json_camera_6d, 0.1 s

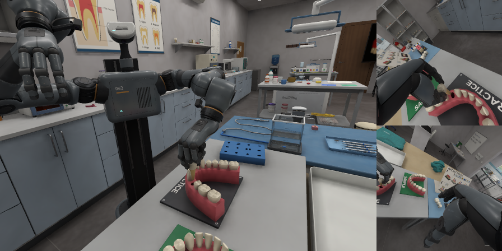R -298 -84 409, 4 94 34, 49 27 -83, 96, tips 17 -13 122, 29 106 123, 6 107 125, -18 107 121. L 13 111 519, 3 94 33, 73 -24 64, 9, tips 16 -27 123, 25 -61 125, 6 -45 63, -13 -42 57. Base. Camera 410, -5 -94 -33
{"right": {"position": [-0.298, -0.084, 0.409], "rotation": [0.870, -0.202, 0.451, 0.492, 0.271, -0.827], "gripper": 0.096, "thumb": [0.017, -0.013, 0.122], "index": [0.029, 0.106, 0.123], "middle": [0.006, 0.107, 0.125], "ring": [-0.018, 0.107, 0.121]}, "left": {"position": [0.013, 0.111, 0.519], "rotation": [-0.682, -0.224, 0.696, 0.731, -0.244, 0.637], "gripper": 0.009, "thumb": [0.016, -0.027, 0.123], "index": [0.025, -0.061, 0.125], "middle": [0.006, -0.045, 0.063], "ring": [-0.013, -0.042, 0.057]}, "base": [0.000, 0.000, 0.000]}

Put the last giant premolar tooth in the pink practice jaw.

{"right": {"position": [-0.298, -0.083, 0.409], "rotation": [0.870, -0.202, 0.451, 0.492, 0.271, -0.827], "gripper": 0.096, "thumb": [0.017, -0.013, 0.122], "index": [0.029, 0.106, 0.124], "middle": [0.006, 0.107, 0.125], "ring": [-0.018, 0.107, 0.121]}, "left": {"position": [0.012, 0.124, 0.523], "rotation": [-0.682, -0.217, 0.699, 0.731, -0.253, 0.634], "gripper": 0.000, "thumb": [0.018, -0.037, 0.121], "index": [0.024, -0.051, 0.122], "middle": [0.006, -0.045, 0.063], "ring": [-0.013, -0.042, 0.057]}, "base": [0.000, 0.000, 0.000]}
